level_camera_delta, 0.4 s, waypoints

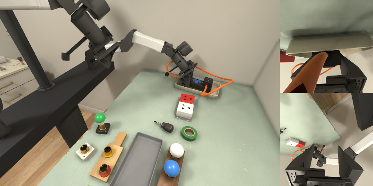R -163 213 539, 34 82 46, -48 -27 83, 75. L 298 436 702, 65 66 -37, 50 -1 86, 70. Camera 466, -2 59 81, 100 3 0

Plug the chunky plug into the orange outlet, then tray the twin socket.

R500500500 L500495498500503500505
